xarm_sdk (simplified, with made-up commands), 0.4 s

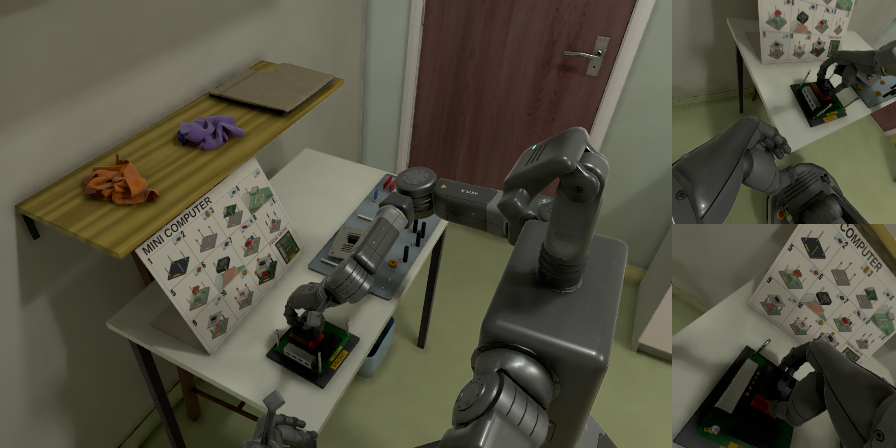R 470 28 67, 1 0 -100, 100 -6 1, 40, tips 15 18 124, 23 73 125, 6 73 125, -10 43 56, -22 42 51. L 330 255 96, -42 -66 -63, -90 23 37, 20, tips 15 -29 124, 21 -64 125, 4 -64 125, -12 -65 122, -27 -67 109. Base. Camera 43 653 990, 37 -67 -64, -87 -49 0
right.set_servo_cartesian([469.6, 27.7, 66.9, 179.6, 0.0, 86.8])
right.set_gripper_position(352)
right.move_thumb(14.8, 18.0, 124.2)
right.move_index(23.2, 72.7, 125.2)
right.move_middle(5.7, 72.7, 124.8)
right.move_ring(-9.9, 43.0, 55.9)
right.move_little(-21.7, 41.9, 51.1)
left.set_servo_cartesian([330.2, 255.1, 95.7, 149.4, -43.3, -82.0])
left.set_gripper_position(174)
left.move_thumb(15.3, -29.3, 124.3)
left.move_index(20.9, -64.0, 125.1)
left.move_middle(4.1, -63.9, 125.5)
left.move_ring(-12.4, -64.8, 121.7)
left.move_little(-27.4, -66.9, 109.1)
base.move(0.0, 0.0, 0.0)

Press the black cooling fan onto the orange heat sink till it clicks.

right.set_servo_cartesian([466.5, 27.6, 46.6, 180.3, 0.3, 86.8])
right.set_gripper_position(221)
right.move_thumb(20.2, 61.1, 108.2)
right.move_index(21.3, 51.1, 118.9)
right.move_middle(5.3, 51.8, 117.4)
right.move_ring(-10.0, 43.3, 55.7)
right.move_little(-21.2, 41.5, 51.4)
left.set_servo_cartesian([330.4, 255.3, 95.7, 149.2, -43.3, -81.8])
left.set_gripper_position(173)
left.move_thumb(15.3, -29.5, 124.3)
left.move_index(20.9, -63.7, 125.6)
left.move_middle(4.1, -63.8, 125.5)
left.move_ring(-12.4, -65.3, 121.7)
left.move_little(-27.3, -66.7, 109.0)
base.move(0.1, 0.1, 0.0)
